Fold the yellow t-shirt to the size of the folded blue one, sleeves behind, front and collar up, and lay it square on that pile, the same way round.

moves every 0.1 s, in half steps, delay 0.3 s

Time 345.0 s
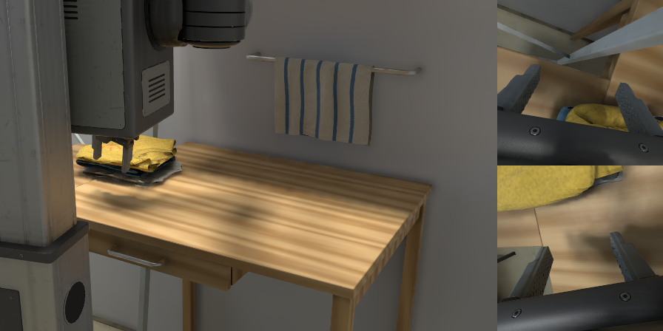C518 R421611597487594532589525463069e484519586 L416611679527593525591484462090e362521617

R485506519498500493500 L541510482499500504503
R488506518498500493500 L541510482499500504500
R489508517498500493500 L539510480500500503500
R489506517499500494500 L535510482502500504500
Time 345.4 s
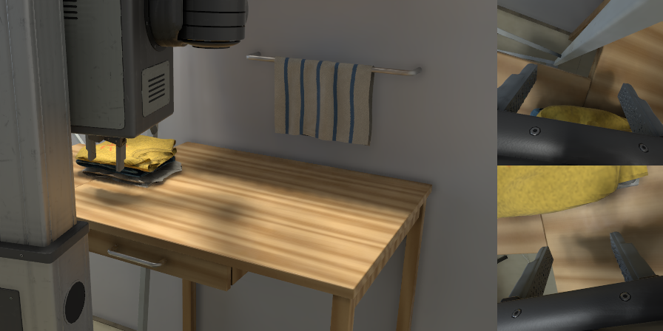C518 R417612601492595529591519462069e477519586 L425613676524594525591487462097e371523616

R490506515498500496500 L534510481499500504505
R491506514497500495500 L531508481499500504500
R493506512 L527506483
R497502507500500497500 L517504488
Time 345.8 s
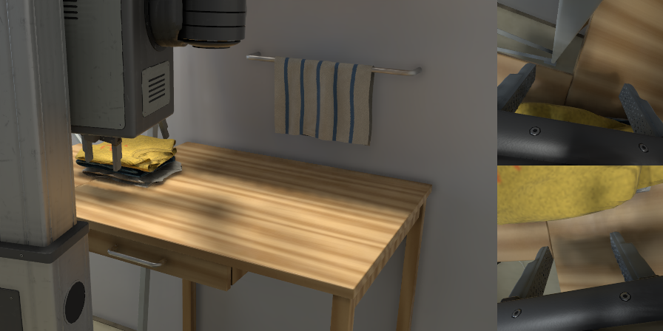C518 R415614605497596528591514462069e471520585 L434615672522594526592489462100e379525614

hold
hold
hold
R502500504 L498500493499500502500
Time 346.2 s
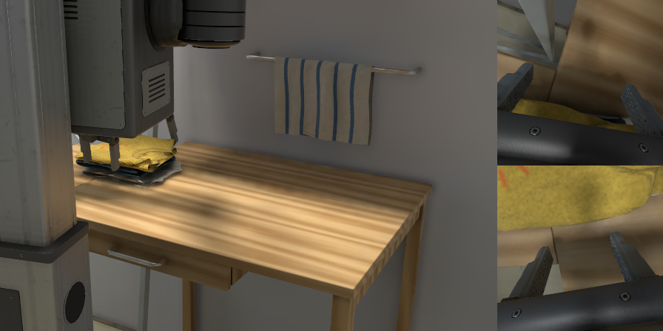C518 R413615608500597526592511461069e467520584 L439617669520595525592491462105e384526613

R504500508 L494500488
R505500509 L494500485497500500500
R504500511 L493500484497500500500
R504500511 L493500487496500502500
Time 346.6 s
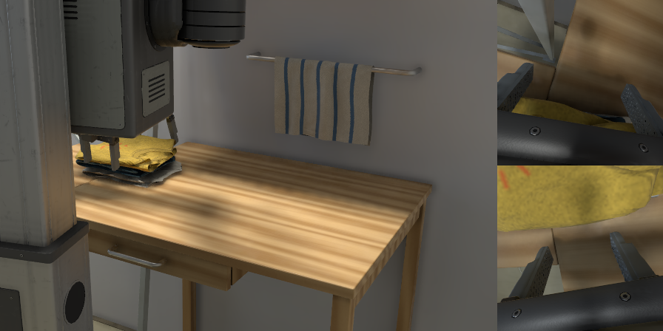C518 R413615608500597526592511462069e467520584 L439617668519595525592491462105e384526613

R504500511 L493500487
R507500511 L496500486
R507500511 L496500486499500502500
R504500511e500492500 L494500488
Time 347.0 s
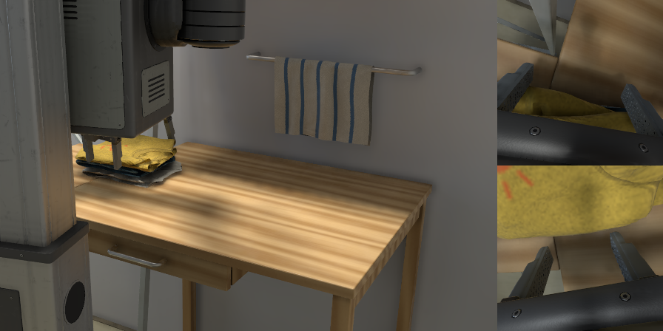C518 R414615610500597526592510462069e468520584 L437617665518596523592491462105e381525613

R504502511 L494500488497502500500
R505502509497500500500 L494500488
R505504509497500500497 L494500488497500500500
R504504511 L495500491
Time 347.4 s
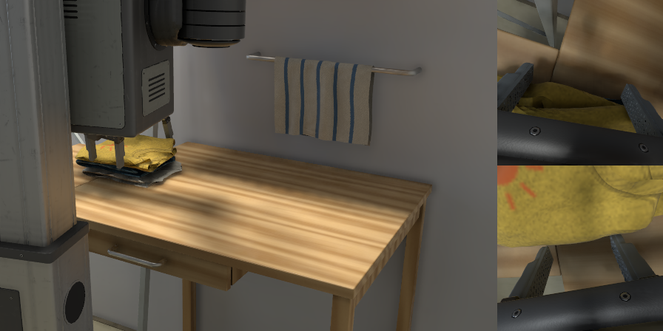C518 R415615613500596526592511462069e468520585 L436617662518596522592492462105e379524614

R504504508e507514501 L496500492499500502500
R504504508e510518500 L498500493e502492501
R504504508e510518500 L498500493497500500500
R504504508 L499498494
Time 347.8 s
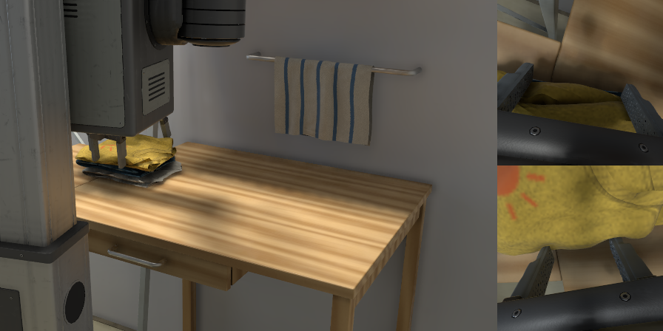C518 R416616615500597525592510461066e468520585 L435617660518596520592491462105e377524614

R502506504500500500503
R500500503499500502503 L498498499
R502500501500500500503
R502500501500500500497
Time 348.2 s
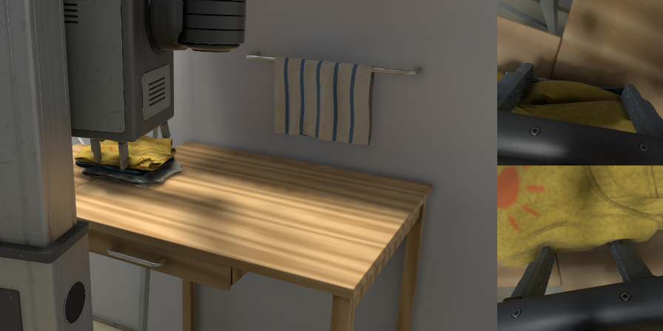C518 R417617617500597525592510461066e470524585 L435617659517597519592491461105e377523615

hold
hold
hold
hold
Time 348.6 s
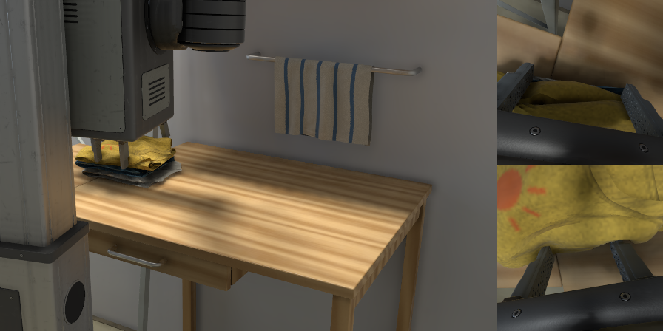C518 R417617617499597525592510461066e470524585 L435617659517597519592491462105e376523615

R498500493 L502500504
R496500489500500500503 L504500508
R494500488 L506498512503500500500
R494500488 L506498512
R493500487503500500497 L507500513503500500500
R493500484 L507500513
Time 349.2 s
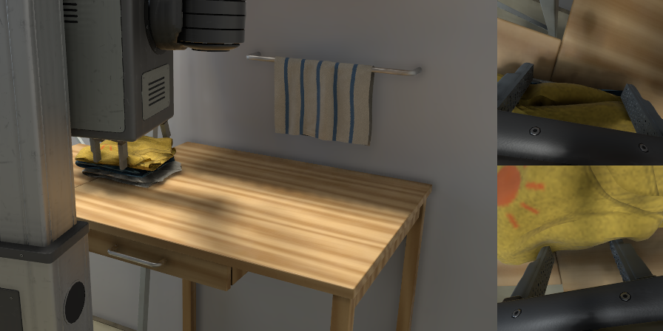C518 R417617616499597525592510461069e470524585 L435617660518597519592491462105e377523615

R493500484501500498490 L506500515503500500500
R494500485 L506498515504498498500
R496500486500500500510 L507500513
R496500486 L507500513501500498500
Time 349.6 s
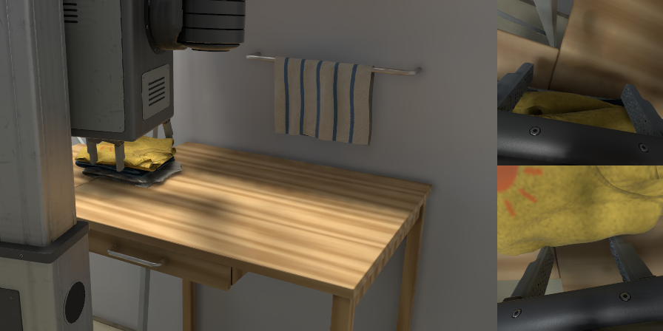C518 R415617613500597526592511461059e469524585 L437617663518596521592492461105e380524614

R494500488 L507500511501500498500
R496500489 L505498509503500500500
R497500495 L502498507
hold
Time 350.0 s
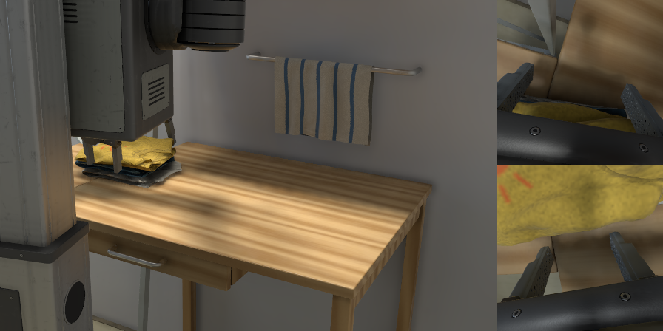C518 R414617610500597526592510462068e468524584 L438617666519596523592491462105e382525613

R498498499
hold
R500498497500500500503 L497498500
R501496493502500501500 L489494507501500498500
R500494484503500503507 L479490514503500497500
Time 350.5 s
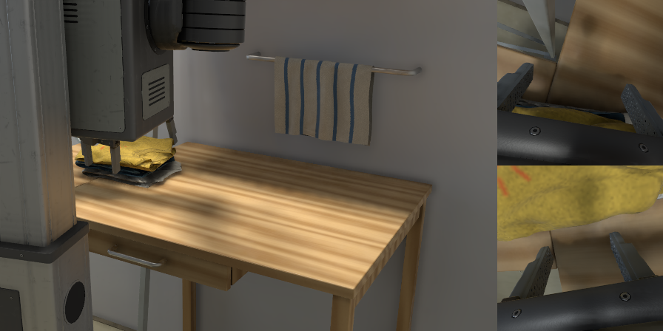C518 R413617609500597526592510461068e468524584 L438617667519595524592492462105e383525613

R498492480503500505500 L472488519502500494500
R499492479502500507504 L468486520502500494504
R501490477501500506500 L465484523502498494500
R502490476502500504504 L465484523504498495505
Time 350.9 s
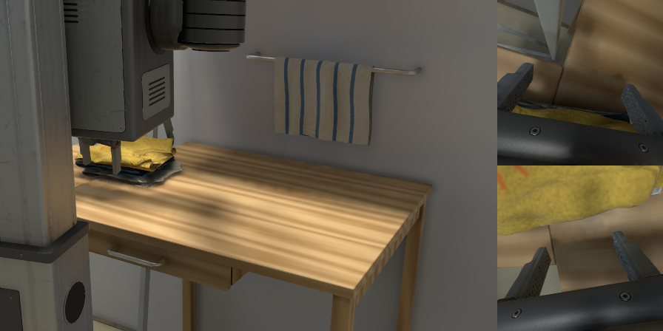C518 R413616606498596527592512462075e469524584 L435616669520595525592491462105e380524614

R503490477503500505500 L463482524505500494500
R502490476502500507504 L460482524502500494500
R502490476504500508500 L453482523499500494500
R505490475504500508504 L448484520497500495500
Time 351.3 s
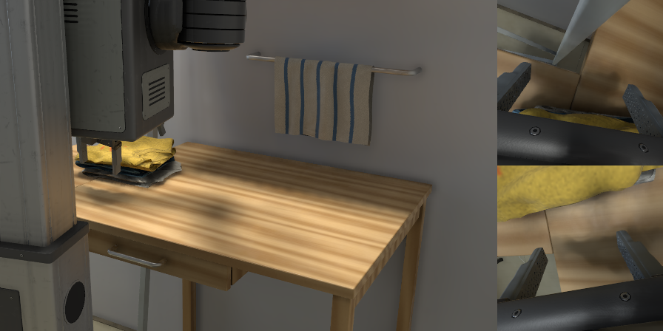C518 R414614602494596529591517462083e472523585 L428612674524593527592488462110e372522616

R507490475502500510500 L440482513495500493500
R507488475502500510504 L437482508495500493500
R509488474504500511500 L431480503495502493500
R507490475505500509504 L430482497495502493500
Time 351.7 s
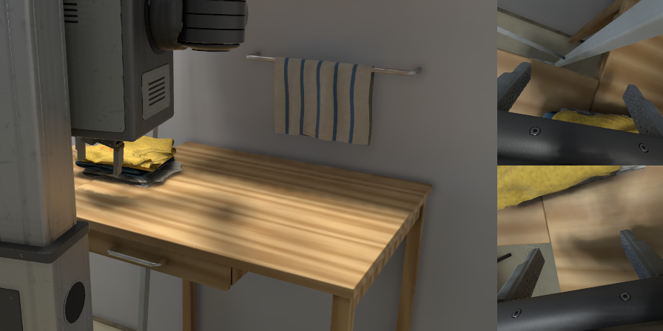C518 R414612597489594531590523462091e476523585 L418609678528592526591484462110e362520617

R509492476504500508500 L431482493494500495500
R508492478502500510503 L435484491494500495500
R509490479502500510500 L439484489495500496500
R508492481502500507500 L442486489494502498500
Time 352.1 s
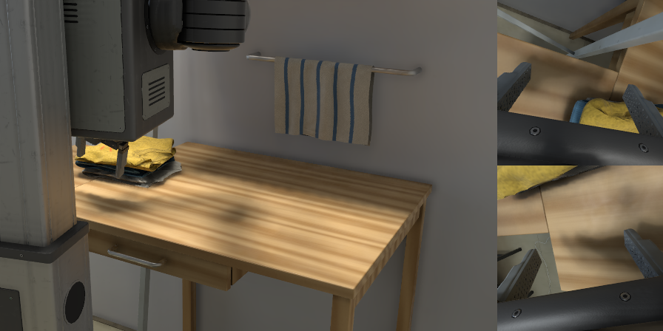C518 R416610592482592534588531463099e482524586 L403605679532592523590478462110e348518616

R507494482503500505500 L445486486493502499500
R507494482503500505504 L447488483493502499500
R507494482503500505500 L448488481494502498500
R507496485502500504500 L452488479494502498500
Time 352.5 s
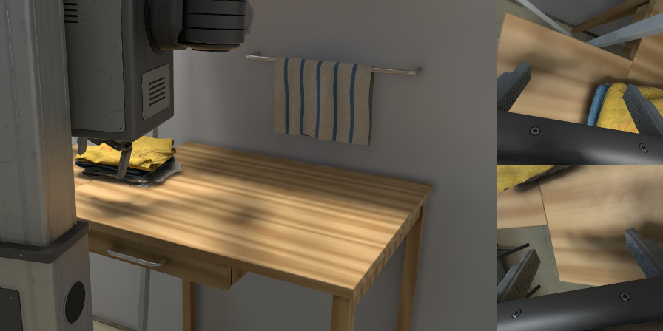C518 R418608588477591536586536464102e486524586 L392602677534592520589475463110e336515614

R506496487502500504500e508496499 L455490479494500498500e465484487
R504496488502500504504e510496500 L458492479494500498500
R504498488502498504500e510500500 L461492478496502499500
R506500489502500504500e509506502 L465496477496502499500
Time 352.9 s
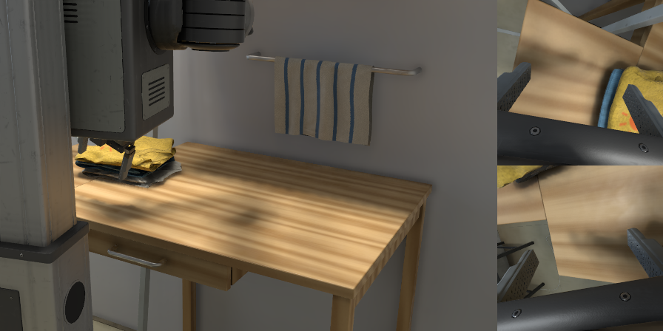C518 R419607584473589538584540464106e488524586 L380599673536592515588471463110e327513612

R504498495500500503500e504502501 L480494486
R501498498 L494496495497500500500
hold
hold
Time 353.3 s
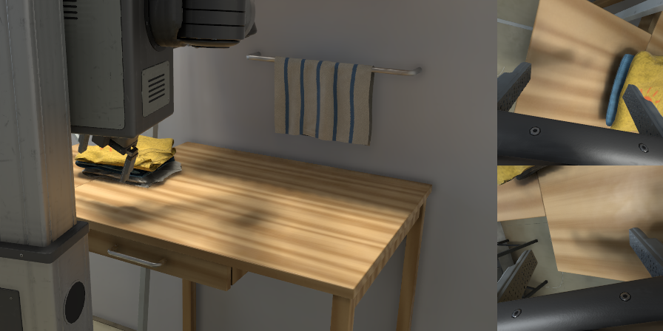C518 R420606582470587539583544465110e490524585 L372598668537592511588469463110e319511608

Le502492501
hold
hold
L500500500
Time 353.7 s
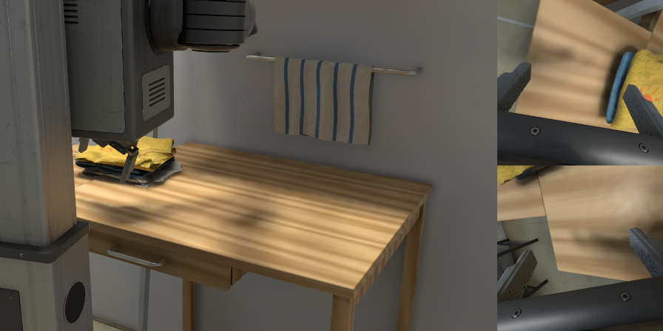C518 R420606582470587538583544465110e490524586 L372598668537592511588469463110e319511608

hold
hold
hold
hold
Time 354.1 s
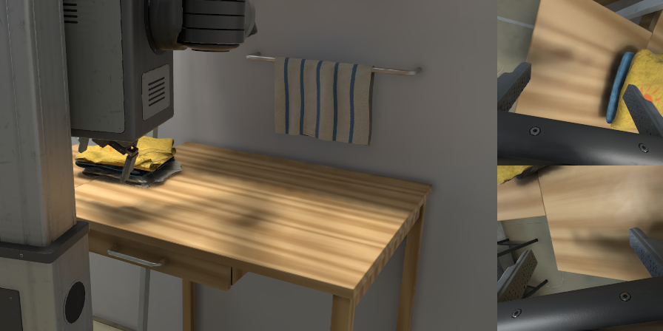C518 R420606582470587538583544465110e490524586 L372598668537592511588469463110e319510608

hold
hold
hold
hold
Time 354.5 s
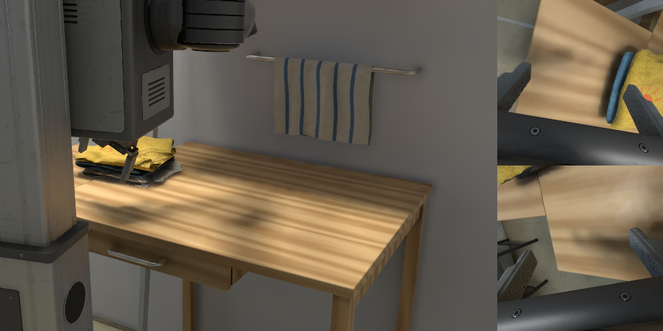C518 R420606582470587538583544465110e490524586 L372598668537592511588469463110e319510608

hold
hold
hold
hold
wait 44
done
